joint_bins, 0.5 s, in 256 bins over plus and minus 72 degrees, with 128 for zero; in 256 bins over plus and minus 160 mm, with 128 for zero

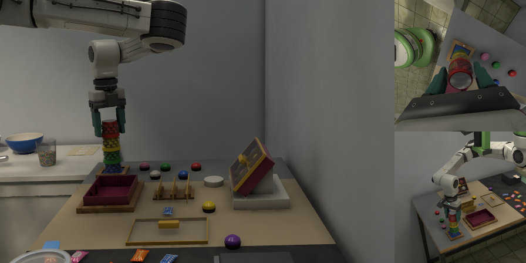R joints -6 82 -105 113 -104 80 -2, 497 336 133, 1 0 -100, 83 56 1, 62. Torso joints 546. Base. Camera 763 -892 403, -1 97 -22, 100 0 -3

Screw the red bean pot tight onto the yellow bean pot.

125 136 122 128 133 119 31 168 128 128 128 128
